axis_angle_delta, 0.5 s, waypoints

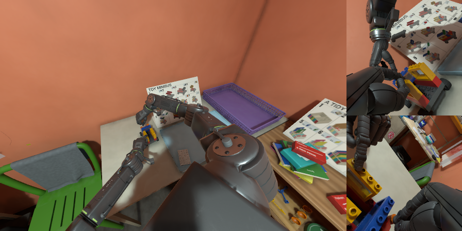R 600 -331 846, 16 -3 -99, 32 95 2, 0, tips 12 35 105, 19 40 105, 5 42 105, -9 34 52, -18 33 47. L 483 -246 822, 33 -35 -88, -61 64 -48, 0, tips 28 -66 79, 24 -92 102, 4 -34 54, -8 -32 49, -18 -31 46. Base. Head -50 44. Camera 106 -65 1426, 47 -55 -69, -76 -65 0

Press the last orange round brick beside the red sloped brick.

right position: -0.6 -0.7 -1.4; rotation: 0.38 0.92 -0.11 0.8; gripper: 0.0; thumb: 0.1 0.5 -0.2; index: 0.0 0.1 0.0; middle: 0.0 -0.2 -0.1; ring: 0.0 0.0 0.0; little: 0.0 0.0 -0.1
left position: 0.1 0.1 -0.3; rotation: 0.80 0.53 0.27 0.7; thumb: 0.0 0.0 0.0; index: -0.1 0.9 0.3; middle: 0.0 0.0 0.0; ring: 0.0 0.0 0.0; little: 0.0 0.0 0.0
base: 0.0 0.0 0.0
